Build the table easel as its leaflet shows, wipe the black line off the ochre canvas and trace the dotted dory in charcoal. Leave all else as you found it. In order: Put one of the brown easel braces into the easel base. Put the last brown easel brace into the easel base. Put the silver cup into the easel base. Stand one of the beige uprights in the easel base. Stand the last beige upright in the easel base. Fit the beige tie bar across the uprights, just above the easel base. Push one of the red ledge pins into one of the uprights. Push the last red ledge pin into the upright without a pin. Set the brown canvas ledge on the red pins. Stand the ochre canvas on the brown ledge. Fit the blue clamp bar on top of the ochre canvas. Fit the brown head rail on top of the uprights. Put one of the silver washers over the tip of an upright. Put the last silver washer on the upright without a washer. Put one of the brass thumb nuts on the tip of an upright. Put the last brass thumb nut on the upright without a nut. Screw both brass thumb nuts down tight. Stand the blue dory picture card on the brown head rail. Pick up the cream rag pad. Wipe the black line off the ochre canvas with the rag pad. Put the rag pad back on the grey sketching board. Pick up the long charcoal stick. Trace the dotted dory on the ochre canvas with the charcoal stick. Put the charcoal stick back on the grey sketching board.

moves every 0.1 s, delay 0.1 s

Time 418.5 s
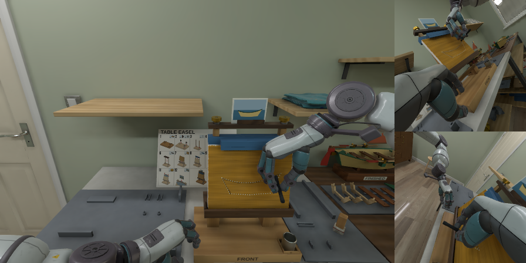C520 R551578353500600500403500524003t521546652i533569655m507570654e656545273 L492625342537585538441553439038t522471654i534413655m509413655e348569273 E500520

R459517497e487501520
R460516496
R460515496
R460516496
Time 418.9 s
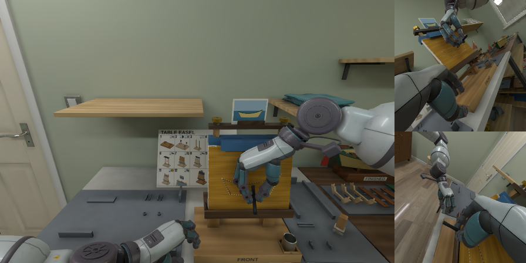C520 R535585351500600500403500524003t521546652i533569655m507570654e650547282 L492626342537585538441553439038t522471654i534413655m509413655e348569273 E500520

R463515497e484503521
R471512499e486500517
R481508502
R490503505
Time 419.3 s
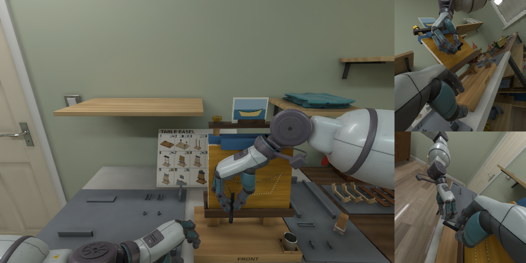C520 R522590351500600500403500524003t521546652i533569655m507570654e644547289 L492625342537585538441553439038t522471654i534413655m509413655e348569273 E500520

R497504506
hold
hold
hold
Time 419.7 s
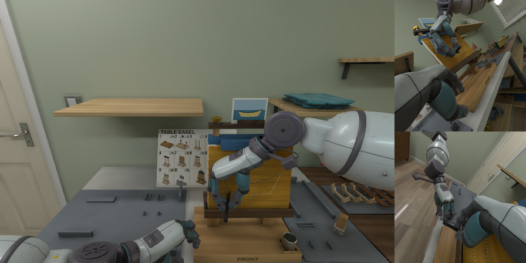C520 R521591352500600500403500524003t521546652i533569655m507570654e643547290 L492625342537585538441553439038t522471654i534413655m509413655e348569273 E500520

hold
R500499502
R501499505
R505500504
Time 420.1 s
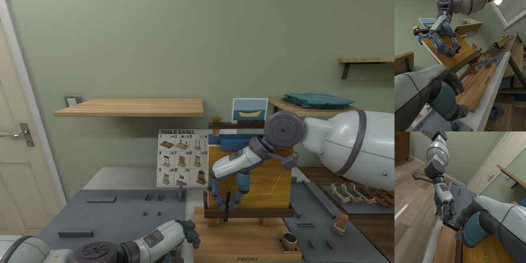C520 R521590353500600500403500524003t521546652i533569655m507570654e642547291 L492625342537585538441553439038t522471654i534413655m509413655e348569273 E500520

R511501502
R515501500
R516501500
R516502500
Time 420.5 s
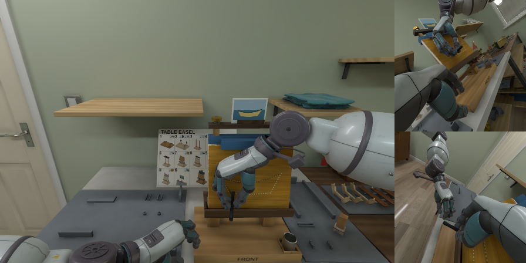C520 R527591353500600500403500524003t521546652i533569655m507570654e645548287 L492625342537585538441553439038t522471654i534413655m509413655e348569273 E500520

R515502500
R516501500e508498490
R516501501
R516500501
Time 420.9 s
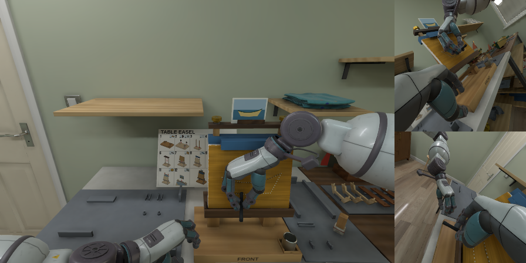C520 R533591353500600500403500524003t521546652i533569655m507570654e649548283 L492625342537585538441553439038t522471654i534413655m509413655e348569273 E500520

R516500501
R515500500
R515500500
R516500501
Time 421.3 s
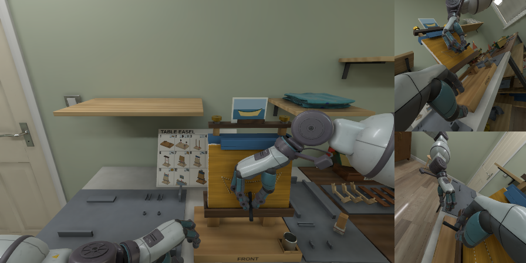C520 R539591353500600500403500524003t521546652i533569655m507570654e652549279 L492625342537585538441553439038t522471654i534413655m509413655e348569273 E500520

R516499501
R516499501
R515499501
R515499501e505497492
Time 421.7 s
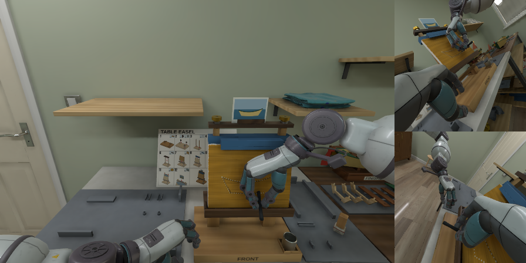C520 R546590354500600500403500524003t521546652i533569655m507570654e654549275 L492625342537585538441553439038t522471654i534413655m509413655e348569273 E500520

R515499500e505496492
R516499500
R515499501
R511495502t503530487i497482492m500485492
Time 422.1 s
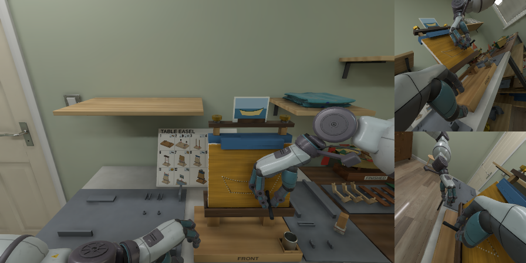C520 R552589354500600500403500524003t521546652i533569655m507570654e656548271 L492624342537585538441553439038t522471654i534413655m509413655e348568273 E500520

R506492503
R505488503
R505487504
R506487503
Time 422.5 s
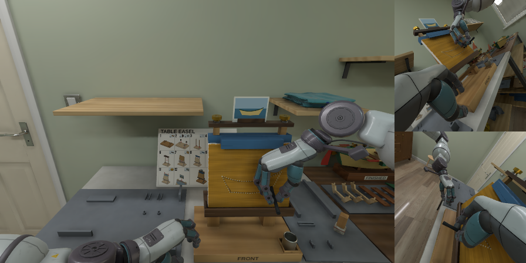C520 R555585355500600500403500524003t521545652i535569654m508570654e657547271 L492624342537585538441553439038t522471654i534413655m509413655e348568273 E500520

R506487504
R507487504
R507487504
R506487503
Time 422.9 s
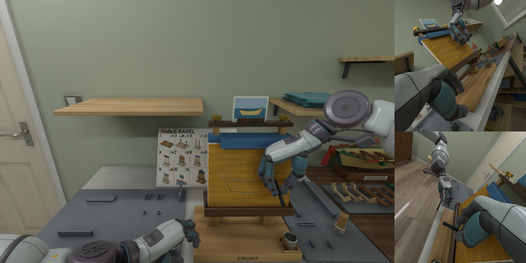C520 R558580356500600500403500524003t521545652i535569654m508570654e657546271 L492624342537585538441553439038t522471654i534413655m509413655e348568273 E500520

R506487503e500491499
R506487503e500491499
R506487504e499494501
R503494502
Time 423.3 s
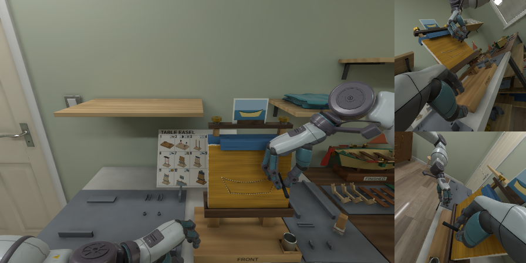C520 R560576358500600500403500524003t521545652i535569654m508570654e657545272 L492626342537585538441553439038t522471654i534413655m509413655e348569273 E500520

hold
hold
hold
hold
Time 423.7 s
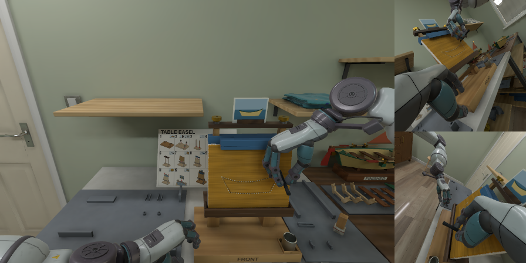C520 R560575358500600500403500524003t521545652i535569654m508570654e656544271 L492625342537585538441553439038t522471654i534413655m509413655e348569273 E500520

hold
hold
hold
hold
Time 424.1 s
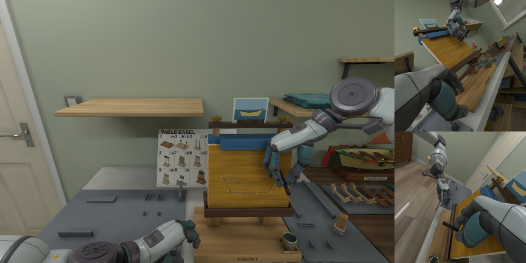C520 R560575358500600500403500524003t521545652i535569654m508570654e656544271 L492625342537585538441553439038t522471654i534413655m509413655e348569273 E500520

hold
hold
R500501496
R500502490
R500499481
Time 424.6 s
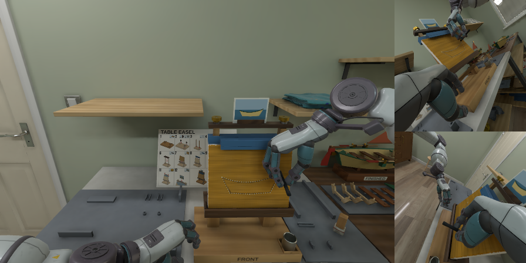C520 R560575356500600500403500524003t521545652i535569654m508570654e657544270 L492625342537585538441553439038t522471654i534413655m509413655e348569273 E500520

R502498474500501500500
R511507471499503500500
R520521472499505500500
R528533476499508500500
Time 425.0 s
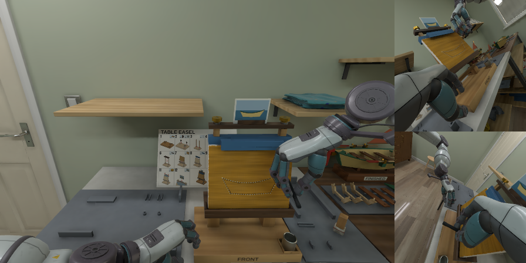C520 R564578345500600500404500527003t521545652i535569654m508570654e663546260 L492625342537585538441553439038t522471654i534413655m509413655e348569273 E500520

R532538481499511500500
R532538490498514500500
R530535499499517500500t504531487i495482492
R527532508499519500500
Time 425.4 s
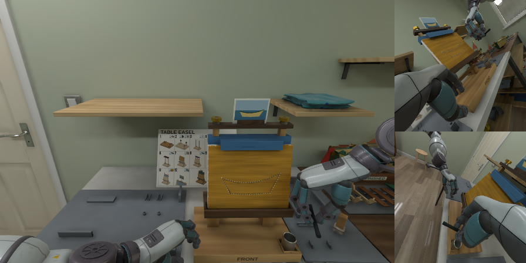C520 R577594340500600498411501546003t521545652i534569654m508570654e669550244 L492625342537585538441553439038t522471654i534413655m509413655e348569273 E500520

R524528512500520500500
R522525514500520500500
R521524514500520499500
R519524513500520499500
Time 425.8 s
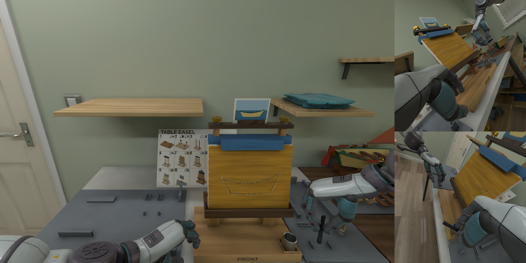C520 R587605345499600497428502569003t520545652i532569654m508570654e670551237 L492625342537585538441553439038t522471654i534413655m509413655e348569273 E500520

R518522513501520499500
R517521513501520499500
R516519514501520499500
R515519514501520499500e501498500
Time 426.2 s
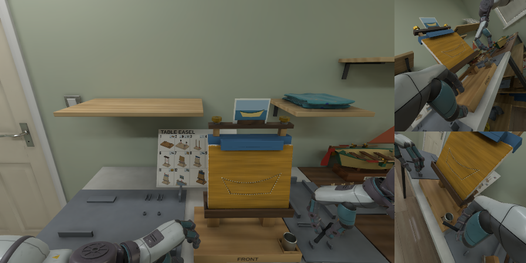C520 R594614351499600497450502587003t520545652i532569654m508570654e671553236 L492625342537585538441553439038t522471654i534413655m509413655e348569273 E500520

R514519513502520499500e500498501
R514518514502520499500e499501504
R514518513501520499500e499504505
R515518513501520499500
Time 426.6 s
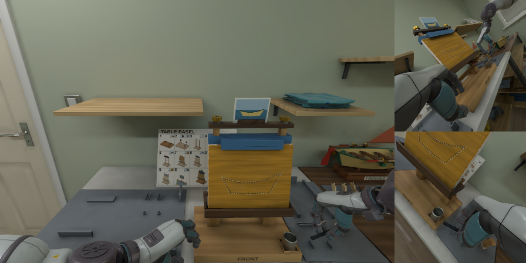C520 R600621356499600498476501597003t520545652i532569654m508570654e670552237 L492625342537585538441553439038t522471654i534413655m509413655e348569273 E500520

R514519513501519499500
R513520513501518499500
R511521511501516499500
R507521508501511499500
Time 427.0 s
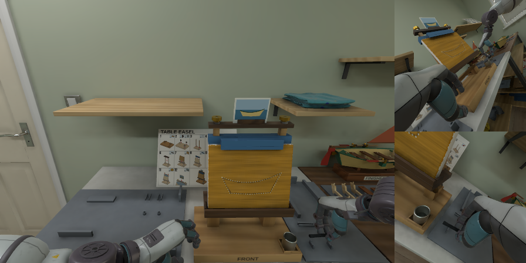C520 R606629361499600499502501600003t520545652i532569654m508570654e669555240 L492625342537585538441553439038t522471654i534413655m509413655e348569273 E500520

R503520504
R501513501500502500500
R500505500
hold
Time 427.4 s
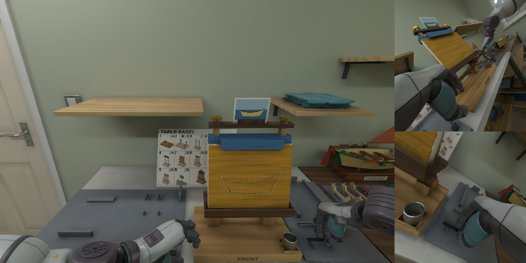C520 R607635362499600499507501600003t520545652i532569654m508570654e669556242 L492625342537585538441553439038t522471654i534413655m509413655e348569273 E500520

hold
hold
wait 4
R499504501500501498500
R498508502500501497500
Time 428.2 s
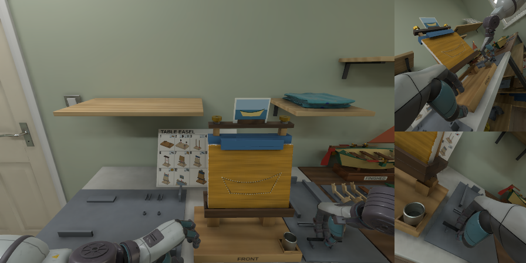C520 R607635362500600500507500600003t520545652i532569654m508570654e669557243 L492625342537585538441553439038t522471654i534413655m509413655e348569273 E500520

R498509501500501498500
R499507501
R500506500
R500506500
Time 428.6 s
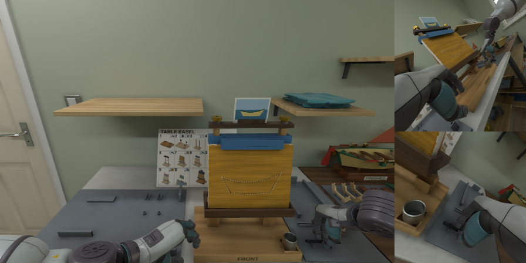C520 R606638363502600500508500600003t520545652i532569654m508570654e668558244 L492625342537585538441553439038t522471654i534413655m509413655e348569273 E500520

hold
hold
hold
hold
Rt503523491i498486494m500488494
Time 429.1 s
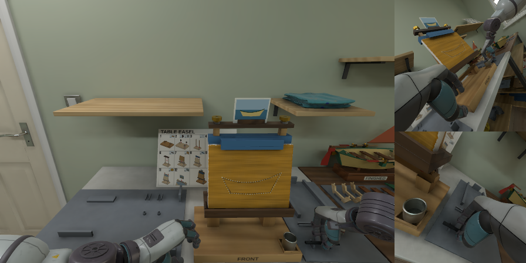C520 R606639363502600500508500600003t520545652i532569654m508570654e668558244 L492625342537585538441553439038t522471654i534413655m509413655e348569273 E500520

Rt501508497i500495498m500496498
Rt500499500i500501500m499500500
Rm499501500
Ri499501500
Rt500500499i500501500m500501500
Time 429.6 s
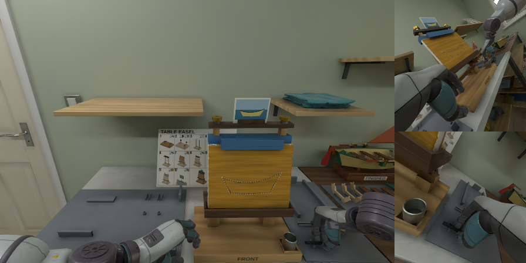C520 R606639363502600500508500600008t520543653i532571655m507572654e668558244 L492625342537585538441553439038t522471654i534413655m509413655e348569273 E500520

Rt500498500i500503500m500503500
Rt501493500i500508500m501507500
Rt501490501i501510500m501510500
Rt501493501i501507500m501507500
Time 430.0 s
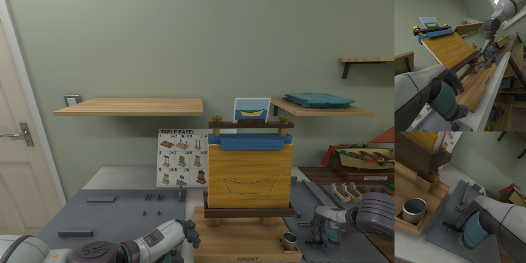C520 R606639363502600500508500600016t521539652i532576655m508576654e668558244 L492625342537585538441553439038t522471654i534413655m509413655e348569273 E500520

hold
hold
Rt500501500
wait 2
R500488500 L496491496
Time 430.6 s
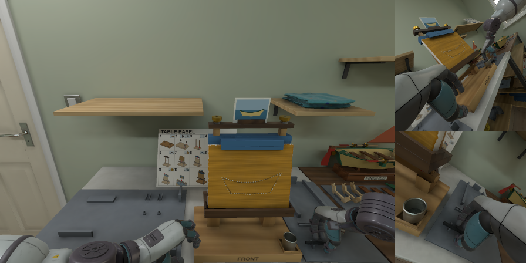C520 R606639363502600500508500600026t521535653i533581655m509581654e668558244 L492625342537585538441553439038t522471654i534413655m509413655e348569273 E500520

R500476500 L492481492
R499465500 L488473488
R498462499 L487471487
R499460500 L487470487e487477482
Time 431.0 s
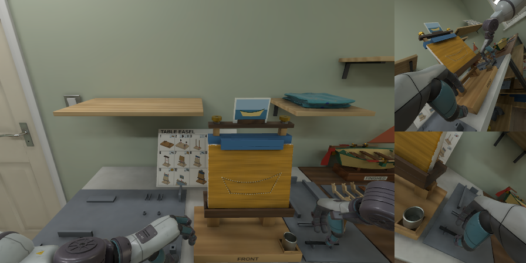C520 R606627363502600500508500600026t521535653i533581655m509581654e669556243 L488615338537585538441553439038t522471654i534413655m509413655e344562267 E500520

R500462500 L487470488e489477482
R500467501 L489474489e489482482
R499474500 L491480490e492487485
R499485500 L495488495e494491491
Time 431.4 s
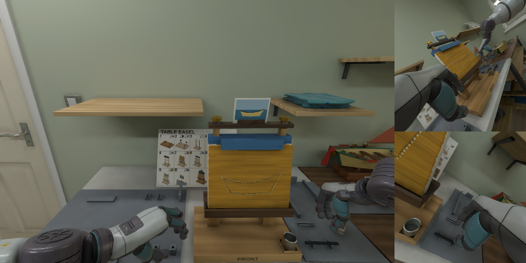C520 R606613363502600500508500600026t521535653i533581655m509581654e669553242 L483605333537585538441553439038t522471654i534413655m509413655e339555260 E500520

R500495500
R500500501
hold
hold
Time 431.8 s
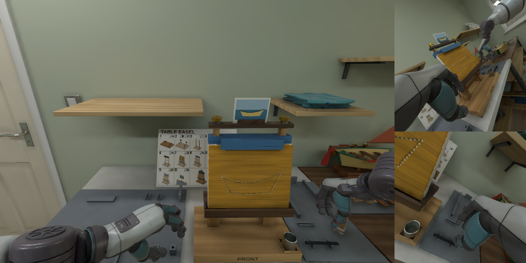C520 R605612362502600500508500600026t521535653i533581655m509581654e669552242 L483604333537585538441553439038t522471654i534413655m509413655e339554259 E500520

hold
hold
hold
L500500500
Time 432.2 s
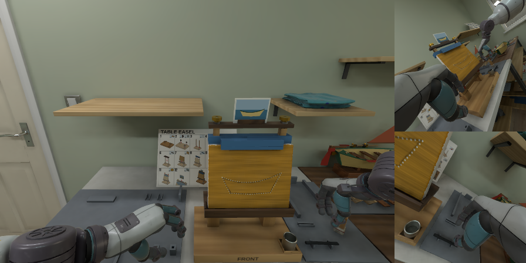C520 R605612362502600500508500600026t521535653i533581655m509581654e669553242 L483604333537585538441553439038t522471654i534413655m509413655e339554259 E500520

hold
hold
hold
hold
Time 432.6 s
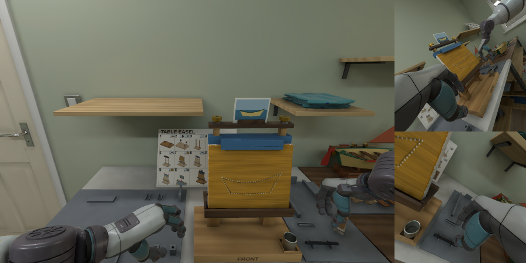C520 R605612362502600500508500600026t521535653i533581655m509581654e669553242 L483603333537585538441553439038t522471654i534413655m509413655e339554259 E500520

hold
hold
hold
hold
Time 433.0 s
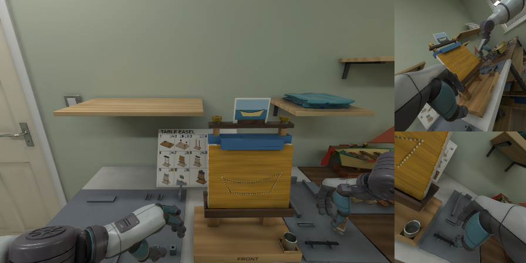C520 R605612362502600500508500600026t521535653i533581655m509581654e669553242 L483603333537585538441553439038t522471654i534413655m509413655e339554259 E500520

done
